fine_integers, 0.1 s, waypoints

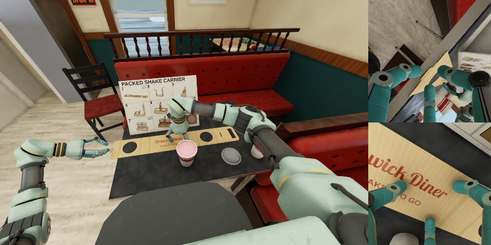R 523 -62 17, 0 -1 -100, 0 -100 1, 76, tips 0 -46 146, 40 23 147, -39 23 147. L 525 331 19, 28 -77 -57, 91 3 41, 29, tips 0 22 146, 19 -11 146, -20 -11 147. Base. Camera 105 -12 566, 70 -12 -71, -17 -99 0
52321,-6169,1655,31330,-4,4,7552,0,-4562,14630,3980,2334,14663,-3899,2348,14662,52544,33090,1883,16887,14267,-3943,2874,0,2215,14631,1947,-1089,14634,-1961,-1135,14672,0,0,0

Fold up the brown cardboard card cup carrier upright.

52106,-6022,1210,31424,45,-50,7427,0,-4508,14635,3804,1942,14667,-4099,1948,14662,52640,30488,1126,17518,14747,-3635,2857,0,2220,14629,1983,-1098,14646,-1983,-1138,14642,-17,-26,0
